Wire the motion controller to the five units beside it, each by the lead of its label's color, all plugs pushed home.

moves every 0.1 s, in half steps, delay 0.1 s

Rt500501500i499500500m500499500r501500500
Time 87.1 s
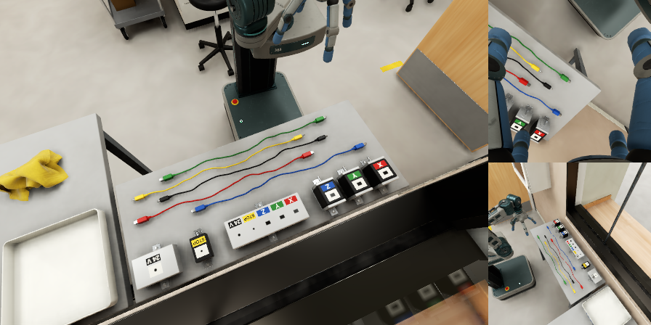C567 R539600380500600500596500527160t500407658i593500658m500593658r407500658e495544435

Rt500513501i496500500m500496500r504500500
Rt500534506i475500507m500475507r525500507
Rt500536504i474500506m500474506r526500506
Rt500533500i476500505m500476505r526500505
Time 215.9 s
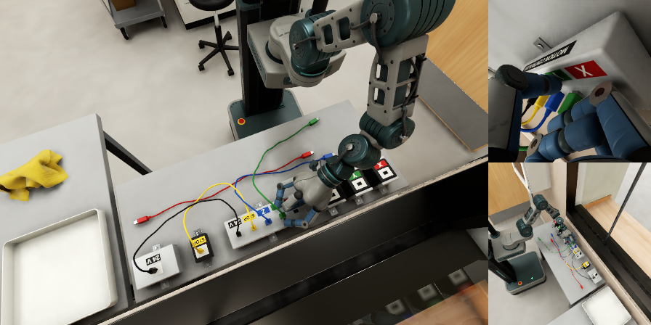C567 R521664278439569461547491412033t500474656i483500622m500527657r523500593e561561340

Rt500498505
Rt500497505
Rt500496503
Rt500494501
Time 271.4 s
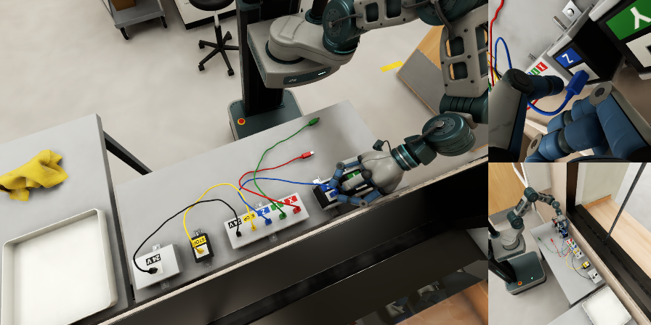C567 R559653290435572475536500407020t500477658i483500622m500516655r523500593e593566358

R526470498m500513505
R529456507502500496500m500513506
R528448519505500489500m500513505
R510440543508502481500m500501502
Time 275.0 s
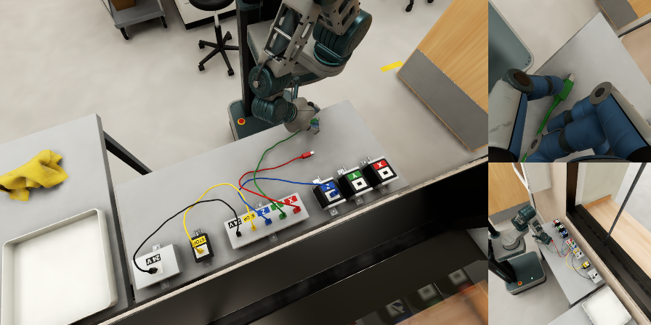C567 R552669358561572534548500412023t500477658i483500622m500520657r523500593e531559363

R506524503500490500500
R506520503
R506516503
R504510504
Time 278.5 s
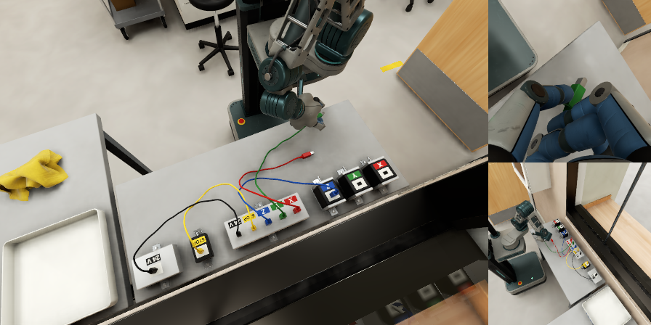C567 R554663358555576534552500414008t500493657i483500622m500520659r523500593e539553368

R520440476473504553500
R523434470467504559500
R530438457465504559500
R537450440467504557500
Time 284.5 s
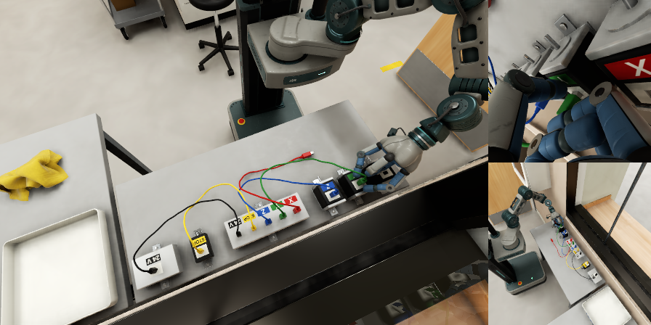C567 R579659301438569463544493411032t500477655i483500622m500529658r523500593e605569371

Rt500498502m500496500
Rt500498503
Rt500498504
Rt500497504
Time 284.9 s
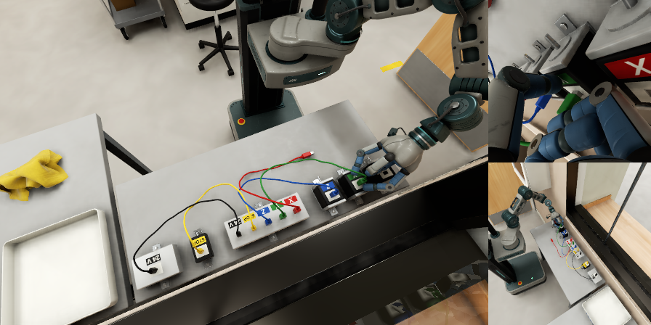C567 R579659301438569463544493411030t500475658i483500622m500525657r523500593e605569371

hold
Rt500495500
R498504496t500494498
R501502490502504500500t500494496
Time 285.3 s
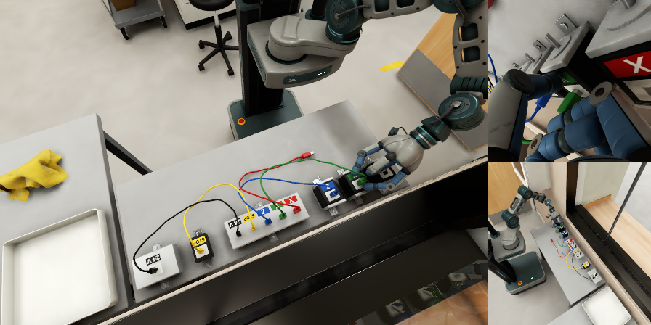C567 R580659301438569463545493411030t500475659i483500622m500524657r523500593e605569371

R505500486504506500500t500495496
R505494486506506499500t500500498
R503486490506506499500t500503501
R499478494508506499500t500504502
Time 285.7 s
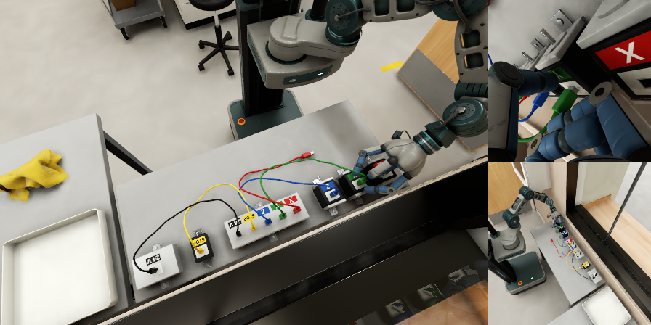C567 R580658298436570468541496409035t500470655i483500622m500524657r523500593e606571367

R498472496506508499500t500503502
R496472498504506500500
R496476498502504500500
Rm500503501
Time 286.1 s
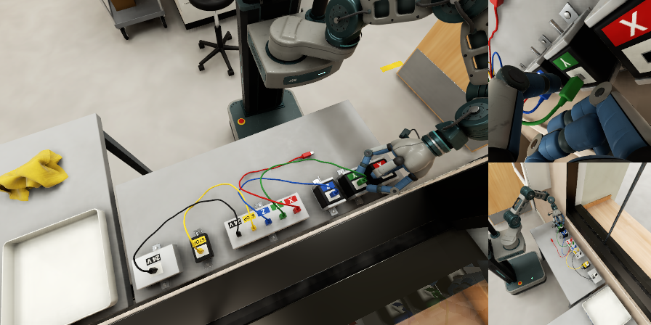C567 R580654298436572473538499407030t500474657i483500622m500523657r523500593e605570366

Rm500504501
R498498498m500506501
Rm500507501
Rt500510500m500504501
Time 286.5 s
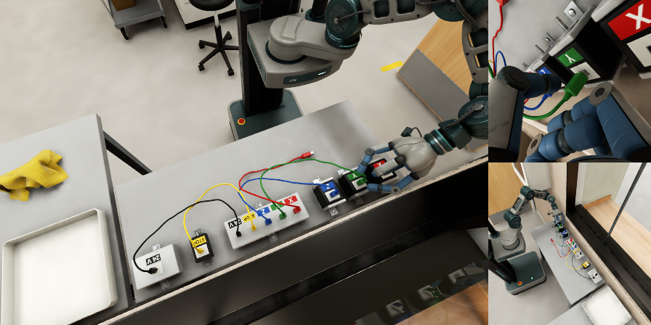C567 R580652299435572474537500407031t500474657i483500622m500524658r523500593e605569366

Rt500515500m500492501
hold
hold
Rt500503500
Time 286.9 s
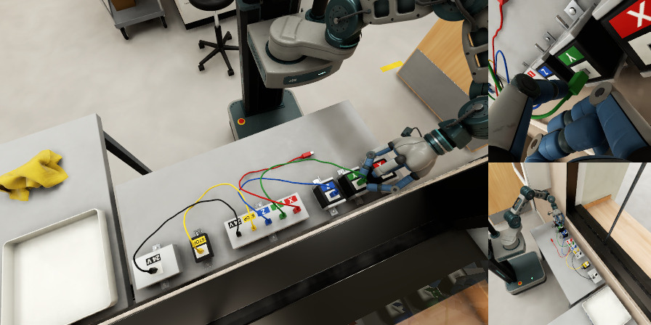C567 R580652298435572474537500407015t500486658i483500622m500520659r523500593e604569366

Rt500503500
hold
Rt500502499
Rt500501498
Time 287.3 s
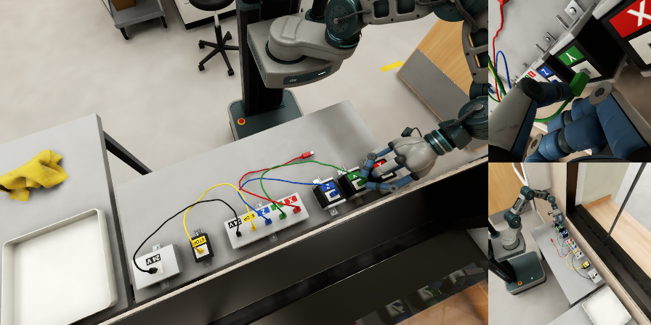C567 R580652298435572475537500407008t500489658i483500622m500517659r523500593e604569366

Rt500500498
Rt500499498
Rt500498499
Rt500498501
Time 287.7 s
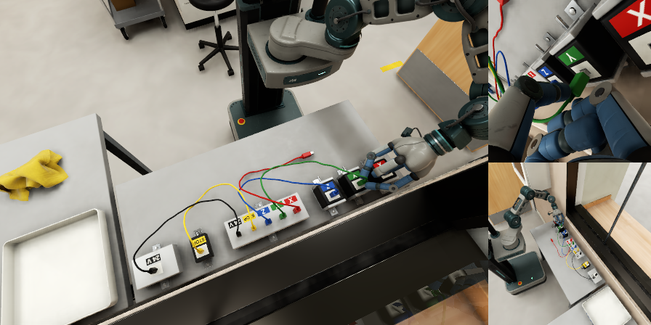C567 R580652298435572475537500407009t500489656i483500622m500517659r523500593e604569366

Rt500499503
R500504500t500500502
R500508500t500502501
R500510498t500503499
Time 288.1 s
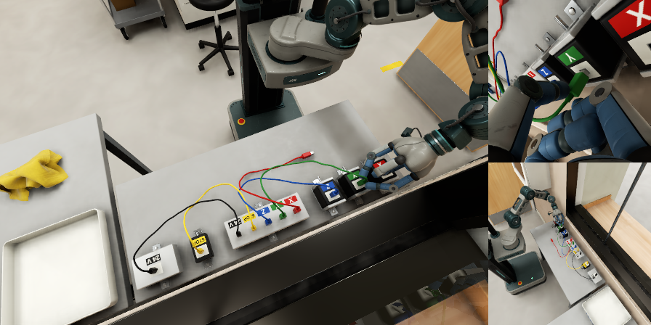C567 R580652298435572475537500407011t500487658i483500622m500517659r523500593e605570366

R500510498t500505498m500499500
R500510498t500506496m500497499
R500510500t500507495m500495499
R500512498t500507495m500494499
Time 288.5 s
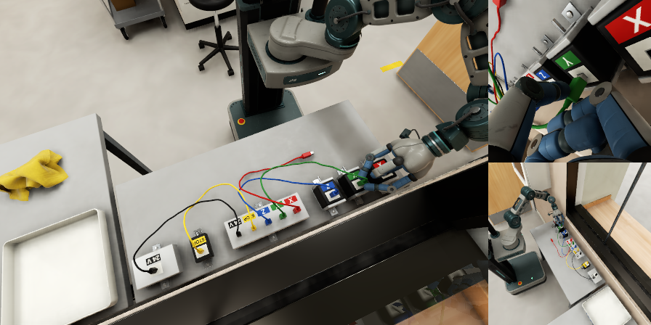C567 R580654298435572475536500407010t500488658i483500622m500517659r523500593e605571365

R502512498
R502510498t500505498m500493499
R502508498t500504500m500492499
hold
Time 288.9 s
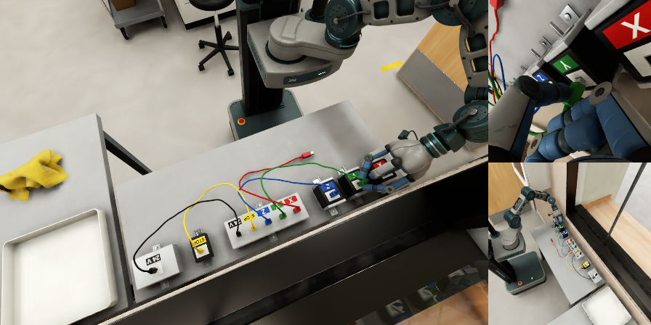C567 R580656298435572474537500407009t500490656i483500622m500518661r523500593e605571365

hold
hold
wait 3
R500500498
hold
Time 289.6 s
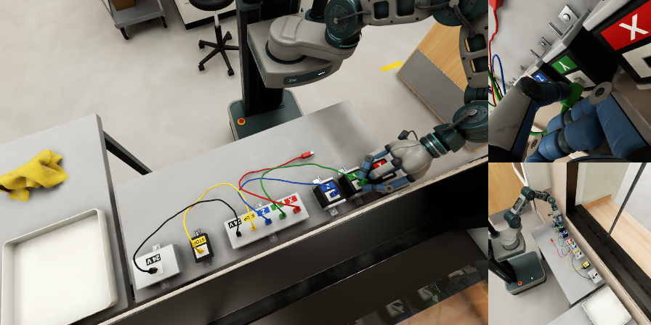C567 R580656298435572474537500407009t500488658i483500622m500517662r523500593e605571365

R500500498
hold
hold
Rt500488498m500509500
hold
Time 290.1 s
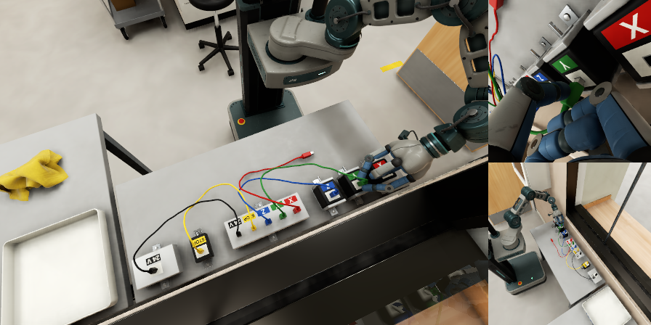C567 R580655298435572475537500407010t500488658i483500622m500517662r523500593e605571365

Rt500488497
Rt500492500m500506499
Rt500499501m500499497
Rt500502502m500496497
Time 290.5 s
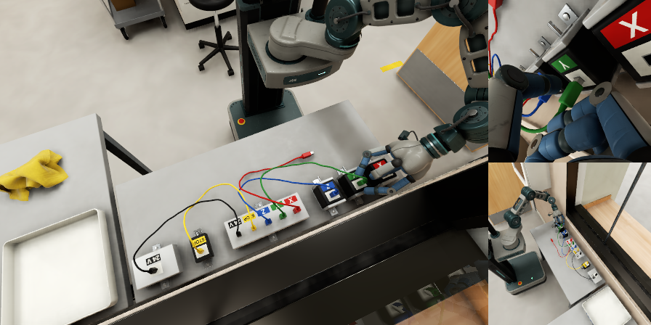C567 R580656298435572474537500407033t500474656i483500622m500526661r523500593e605571365

R500498500t500504501m500493496
Rm500493495
Rm500494496
Rm500499499
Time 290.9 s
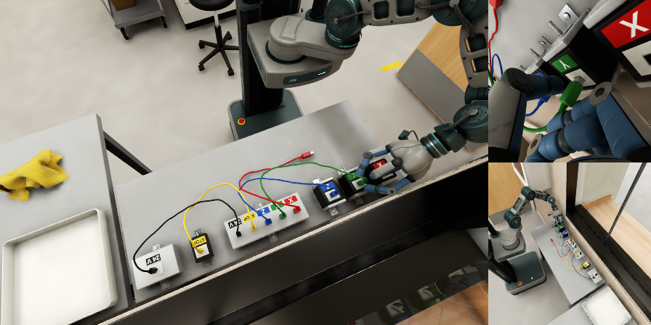C567 R580655298435572474537500407020t500478657i483500622m500517655r523500593e605571365

Rm500502502
Rm500503502
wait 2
R500500498
R500498498
R500494498m500501501
R500486498m500502501
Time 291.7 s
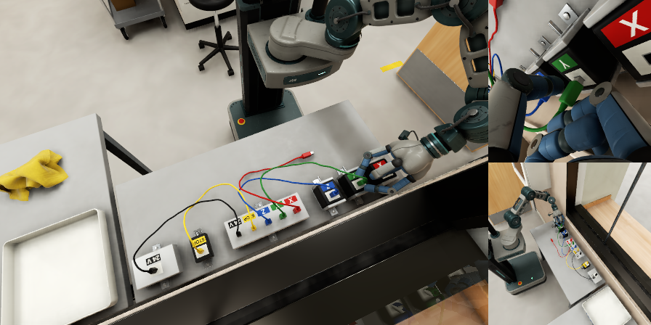C567 R580655298435572474537500407022t500478657i483500622m500519657r523500593e605571365

R500482498m500503502
R498482498m500504501
R498486498m500504501
R498492498
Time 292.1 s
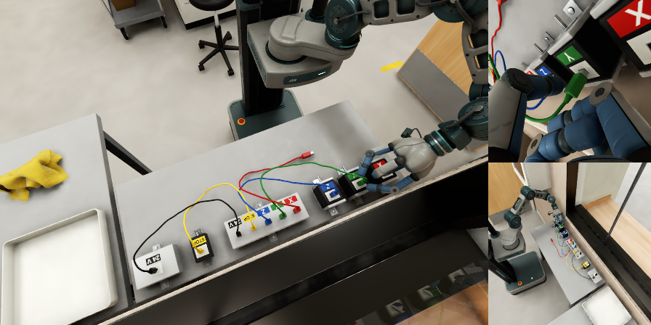C567 R580652298435572474537500407024t500478657i483500622m500520658r523500593e604570365

Rm500503500
Rm500502499
hold
Rt500511500m500503500
Rm500492500
Rm500492500
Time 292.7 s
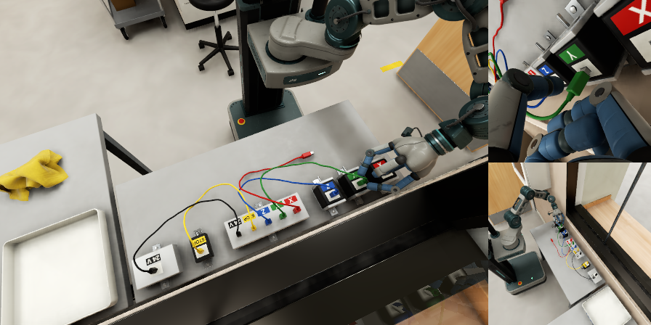C567 R580651298435572474537500407017t500483658i483500622m500519656r523500593e604569366

hold
Rm500496500
Rt500501500
Rt500502500
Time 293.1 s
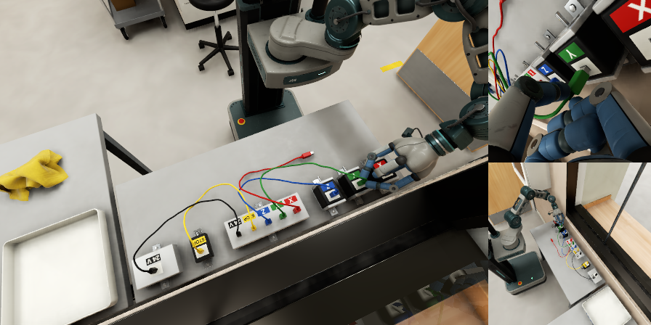C567 R580651298435572474537500407004t500488658i483500622m500511657r523500593e604569365

Rm500498500
Rm500497500
Rm500495499
Rt500501499m500495499
Rt500501498m500494499
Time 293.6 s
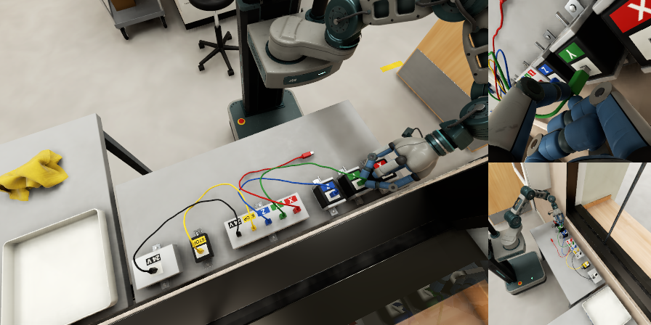C567 R580651298435572474537500407002t500488658i483500622m500510658r523500593e604569365

Rm500494499
Rt500502497
hold
R500502500
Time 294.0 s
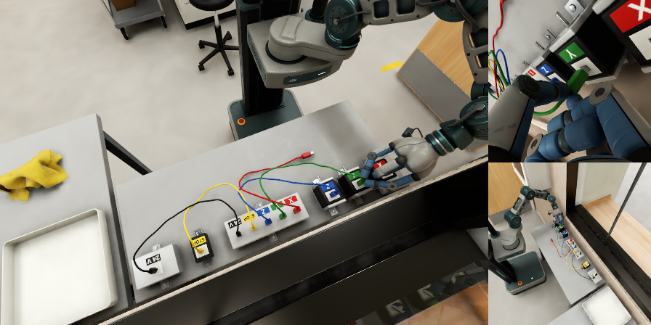C567 R580651298435572474537500407001t500488656i483500622m500507658r523500593e604569365

R500506500
R500510500
R500514500
R500516500t500501503
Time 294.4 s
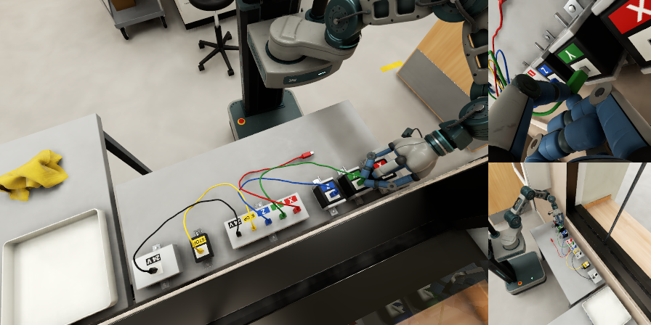C567 R580652298435572474536499407000t500488656i483500622m500507658r523500593e604570365

R500520500t500502504
R500522500t500504503
R498526498t500500503
R498528496t500497502
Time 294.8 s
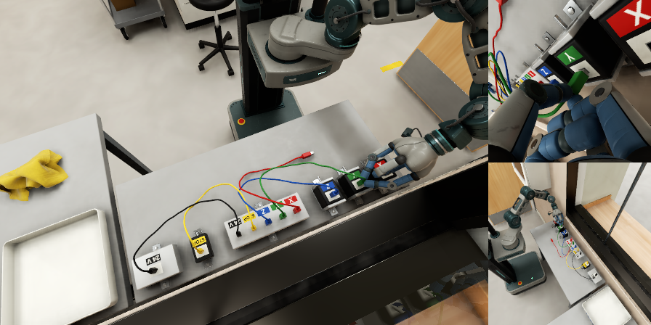C567 R580652298435571474536499407000t500492659i483500622m500510660r523500593e605570366

R493530495t500493501
R493532495
hold
Rt500499500
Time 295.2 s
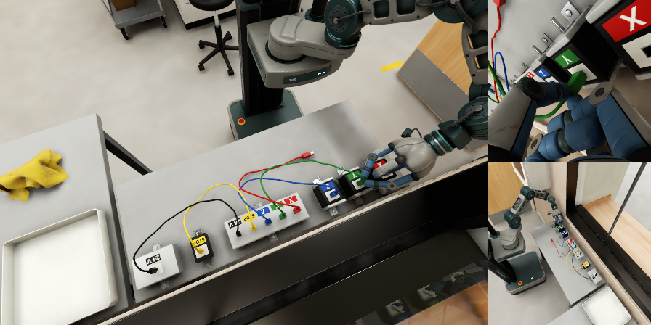C567 R581653298435571474537499407001t500488658i483500622m500508658r523500593e605571365

R491522495
hold
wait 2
R491516495t500501501e498508498
R491508495
